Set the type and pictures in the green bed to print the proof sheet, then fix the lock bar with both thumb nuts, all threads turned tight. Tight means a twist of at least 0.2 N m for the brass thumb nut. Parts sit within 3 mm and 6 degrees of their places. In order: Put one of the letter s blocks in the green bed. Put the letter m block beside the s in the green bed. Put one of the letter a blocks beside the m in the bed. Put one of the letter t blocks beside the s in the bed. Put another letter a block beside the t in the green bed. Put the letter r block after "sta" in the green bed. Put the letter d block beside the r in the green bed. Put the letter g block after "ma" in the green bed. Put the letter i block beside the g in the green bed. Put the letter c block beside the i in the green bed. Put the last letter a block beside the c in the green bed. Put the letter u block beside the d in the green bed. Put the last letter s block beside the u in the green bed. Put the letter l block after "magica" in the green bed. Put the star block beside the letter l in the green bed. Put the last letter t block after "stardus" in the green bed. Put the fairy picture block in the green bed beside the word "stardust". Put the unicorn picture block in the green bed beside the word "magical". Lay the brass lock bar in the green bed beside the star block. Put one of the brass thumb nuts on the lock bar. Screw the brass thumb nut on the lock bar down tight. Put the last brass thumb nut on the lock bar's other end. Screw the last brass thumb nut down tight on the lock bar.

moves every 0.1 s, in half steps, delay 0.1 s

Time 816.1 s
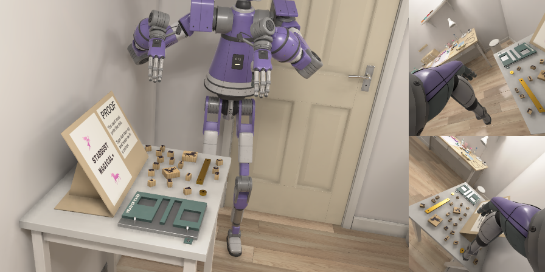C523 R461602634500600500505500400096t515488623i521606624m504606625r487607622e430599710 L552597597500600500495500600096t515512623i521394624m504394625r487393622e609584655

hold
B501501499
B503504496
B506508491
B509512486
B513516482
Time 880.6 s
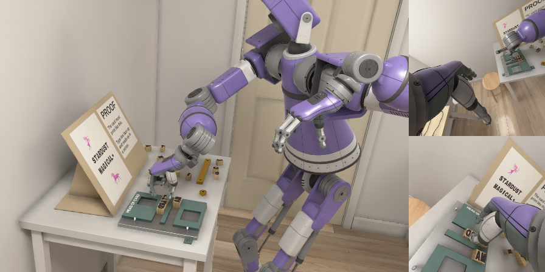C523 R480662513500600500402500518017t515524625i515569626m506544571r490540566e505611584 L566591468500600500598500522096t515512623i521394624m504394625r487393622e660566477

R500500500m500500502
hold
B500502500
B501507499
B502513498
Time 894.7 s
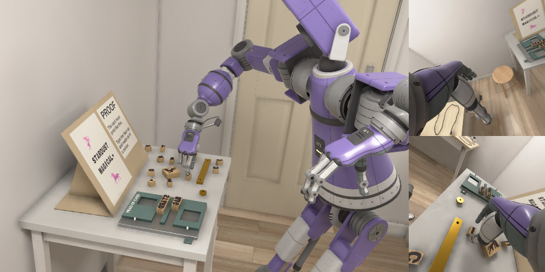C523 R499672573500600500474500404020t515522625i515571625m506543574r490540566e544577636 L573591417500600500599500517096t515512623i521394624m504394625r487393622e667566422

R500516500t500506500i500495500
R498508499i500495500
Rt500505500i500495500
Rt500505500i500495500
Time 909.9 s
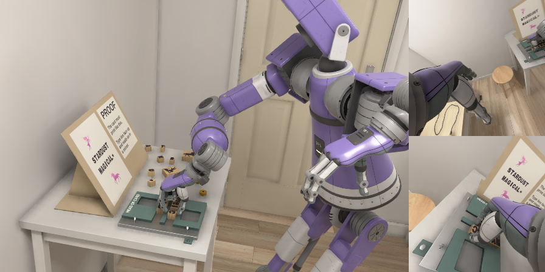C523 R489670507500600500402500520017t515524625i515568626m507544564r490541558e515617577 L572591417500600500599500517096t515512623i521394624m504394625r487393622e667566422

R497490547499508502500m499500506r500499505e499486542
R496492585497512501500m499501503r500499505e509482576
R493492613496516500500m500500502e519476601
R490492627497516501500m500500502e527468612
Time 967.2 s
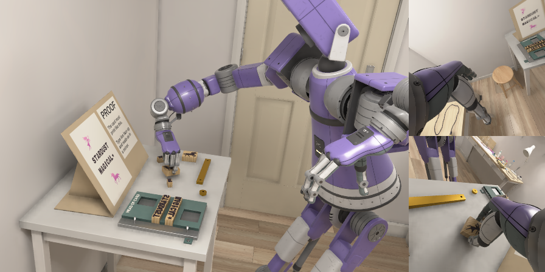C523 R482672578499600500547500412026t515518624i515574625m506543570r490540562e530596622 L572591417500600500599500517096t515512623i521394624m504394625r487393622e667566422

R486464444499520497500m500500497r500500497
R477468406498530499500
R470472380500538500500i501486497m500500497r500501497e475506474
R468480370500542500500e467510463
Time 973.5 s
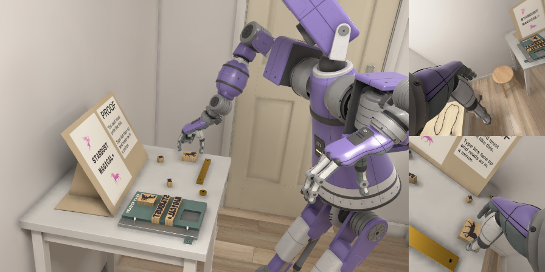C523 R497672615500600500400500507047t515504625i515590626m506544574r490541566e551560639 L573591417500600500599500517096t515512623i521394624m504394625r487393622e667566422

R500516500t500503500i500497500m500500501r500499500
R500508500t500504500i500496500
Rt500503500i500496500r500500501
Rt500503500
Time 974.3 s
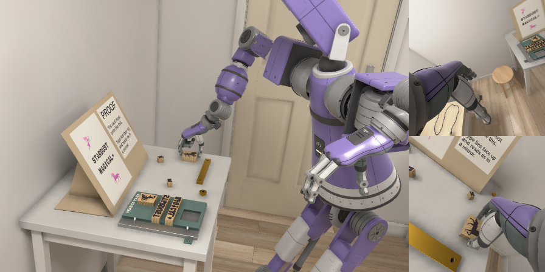C523 R497676615500600500400500507037t515511625i515583625m506544575r490540566e551564639 L572591417500600500599500517096t515512623i521394624m504394625r487393622e667566422

R500482500t501510499i501488499m500500497r500500497
R500468500t501515498i501486498m500500497
R500460496500498500500m500500497r500500497
R501464476500490500500t501516498i501485498m500500497r500500497
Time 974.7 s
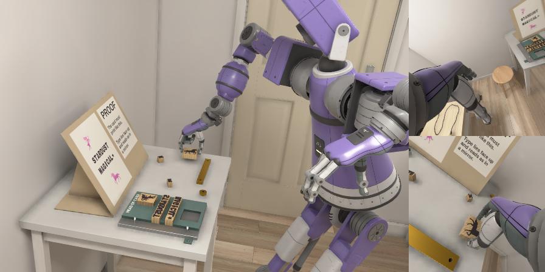C523 R497671615500600500400500507035t515512624i515580625m506544572r490540563e551560639 L572591417500600500599500517096t515512623i521394624m504394625r487393622e667566422

R504476451500480500500m500500497
R507480414500466500500m500500497r500500497
R506476385500454500500
R507478369500446500500m500500497r500501497
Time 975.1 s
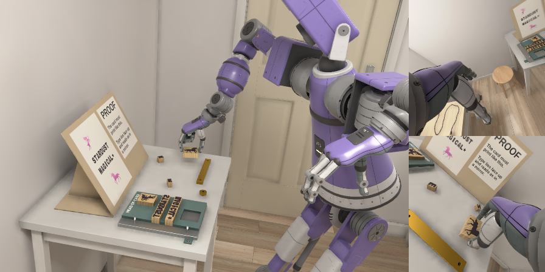C523 R498666602500600500401500489035t515513624i515580625m506544568r490540560e551557638 L572591417500600500599500517096t515512623i521394624m504394625r487393622e667566421

R509484366500446500500
R510490368498446499500m500500497r500501498
R508492368498446499500
R507494369500446500500m500501498r500501499
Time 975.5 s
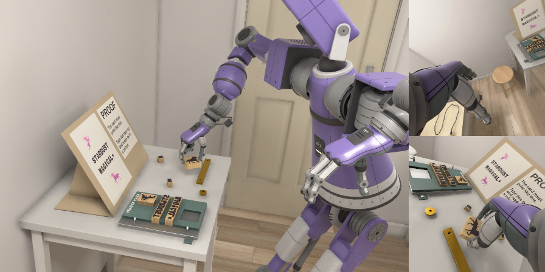C523 R500663574501600500412501452035t515513624i515580625m506544565r490541557e547564638 L572591417500600500599500517096t515512623i521394624m504394625r487393622e667566421

R507496369500446500500e490632484
R508496368499444502500
R507498365499442502500
R510502368500444500500
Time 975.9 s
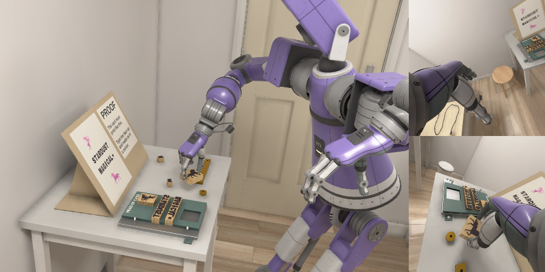C523 R501662547500600500437500422035t515513624i515580625m506545563r490542556e544590634 L572591417500600500599500517096t515512623i521394624m504394625r487393622e667566422

R509506366498444499500
R508510377500450500500
R507514387499454502500
R507512414499464502500
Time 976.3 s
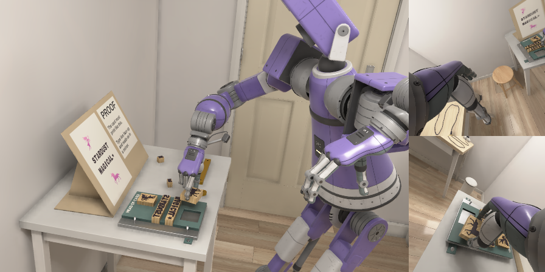C523 R503664520501600501471501404035t515513624i515580625m506545563r490542556e534611616 L572591417500600500599500517096t515512623i521394624m504394625r487393622e667566421

R503510444500476500500
R502506474
hold
R500500500497500501500
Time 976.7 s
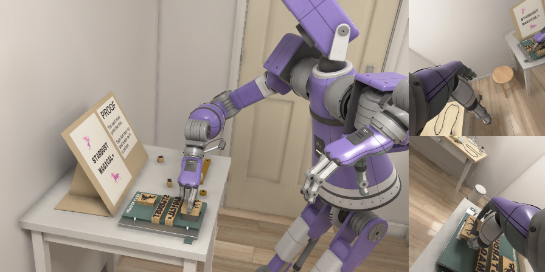C523 R504665509500600501485501401035t515513624i515580625m506545563r490542556e528618604 L572591417500600500599500517096t515512623i521394624m504394625r487393622e667566421

hold
hold
R498514499
R498526499
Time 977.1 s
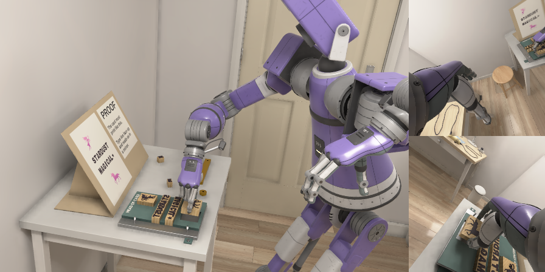C523 R504665509500600500485500401035t515513624i515580625m506545563r490542556e528618604 L572591417500600500599500517096t515512623i521394624m504394625r487393622e667566422

R499528497
R500522500t500515498r500501499
R500518500
R500516500
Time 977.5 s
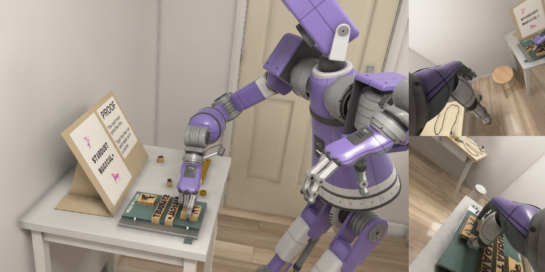C523 R504671509500600500485500401035t515513624i515580625m506545563r490543556e529619603 L572591417500600500599500517096t515512623i521394624m504394625r487393622e667566422

R500510500
hold
hold
hold
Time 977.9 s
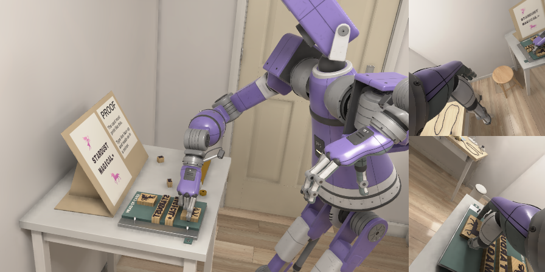C523 R504673509500600500485500401036t515512624i515581625m506545563r490543556e530620603 L572591417500600500599500517096t515512623i521394624m504394625r487393622e667566422

Rt500508500i501492500
Rt501500500i500499500
R499500502t500499500i500501500
Rt500498500i500501500
R501496503t500498500i500502500
R502492501t500497500i500502500
R500482500t500496500i500505500m500499504r500498504
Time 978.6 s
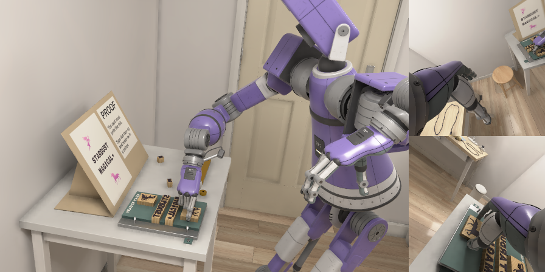C523 R504672510500600500485500401039t515510624i515583625m506545563r490543556e530620603 L572591417500600500599500517096t515512623i521394624m504394625r487393622e667566422

R498476504500498500500t500504500i500497500m500498511r500497511
R502478523500486500500t500510500i500490500m500499510
R505486552500470500500t500512500i500488500r500499506
R510490592503450499500t500502500i500498500
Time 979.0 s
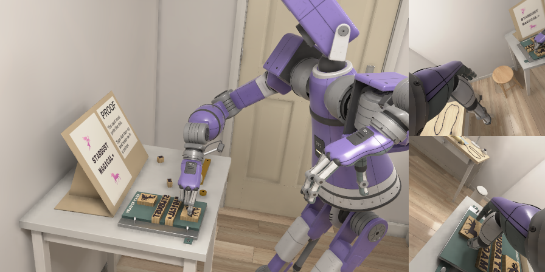C523 R504668513500600500492500400032t515514624i515578625m506543573r490540566e529617605 L572591417500600500599500517096t515512623i521394624m504394625r487393622e667566422

R514490621501432498500t501506499i501494499m500500499r500500499
R514494634500424500500t500501500i500497500m500500501r499500500
R513498636498422499500t500503500i500496500r500500501
R516500635501422498500t500501500i500498500m500500501r500500501
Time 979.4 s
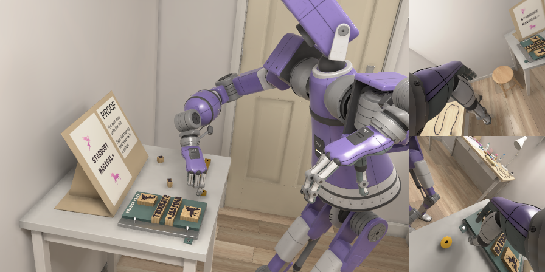C523 R507667537499600500538501407024t515519624i515573625m506543574r490540566e531605619 L572591417500600500599500517096t515512623i521394624m504394625r487393622e667566422

R516502639501420498500t501508499i501492499m500500498r500500498
R516506635501422498500t500501500i500499500m500501500r500500499
R514510639501422498500t500506499i500495499m500500499r500500499
R514512630503426499500t499497501i499504501m500500501r500500501
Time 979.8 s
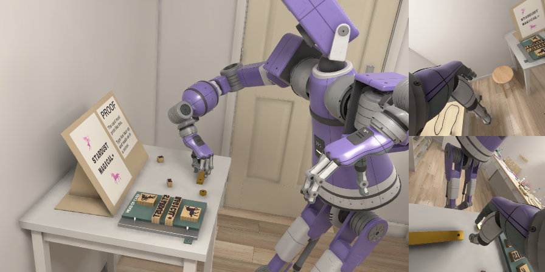C523 R510667565499600499581500442018t515523624i516569625m506544573r490540565e535596626 L572591417500600500599500517096t515512623i521394624m504394625r487393622e667566422

R513514618503434499500
R512514589504450497500m500500501
R509514563503464499500t500499500i500501500
R505508531503482499500
